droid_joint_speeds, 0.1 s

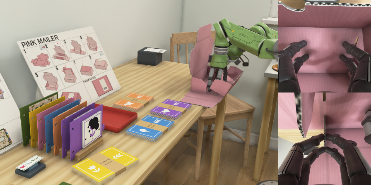R joints -20 -27 25 113 141 82 88, 493 -116 847, 70 -1 -71, 2 100 0, 0, tips 18 -6 145, 18 7 146, -18 5 146, -18 -4 146. L joints -25 -19 67 53 45 -127 -21, 443 29 798, 0 0 -100, 3 100 0, 80, tips 19 47 146, 18 -48 147, -18 -47 146, -18 47 147. Torso joints 681. Base. Camera 124 1471 1278, 41 -84 -34, -89 -45 2

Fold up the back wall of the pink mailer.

[0.00, 0.00, 0.00, 0.00, 0.00, -0.01, 0.00, 1.00, 0.000, 0.000, 0.000, 0.000, 0.000, 0.000, 0.000, 0.000, 0.000, 0.000, 0.000, 0.000, 0.11, -0.12, 0.61, -0.14, 0.41, -0.62, 0.30, 0.49, 0.000, -0.065, 0.000, 0.000, 0.061, -0.003, 0.000, 0.057, 0.000, 0.000, -0.066, -0.004, 0.001, 0.000, 0.000, 0.00]
